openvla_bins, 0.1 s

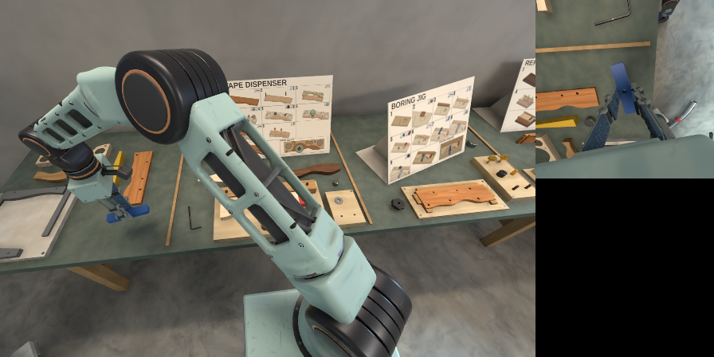R -411 92 646, -1 62 79, 32 75 -59, 25. Base. Camera 680, 0 -62 -78

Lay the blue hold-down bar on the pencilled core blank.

148 126 129 128 143 146 20 128 128 128
